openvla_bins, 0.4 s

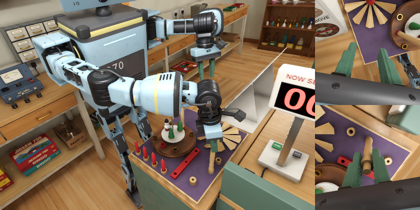R 190 138 650, 24 79 56, -5 58 -81, 17. L 209 -124 813, 16 89 43, -95 26 -18, 36. Base. Camera 665, -10 -81 -58

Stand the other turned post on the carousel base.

127 117 120 128 128 128 0 128 128 128 128 128 128 83 128 128 128
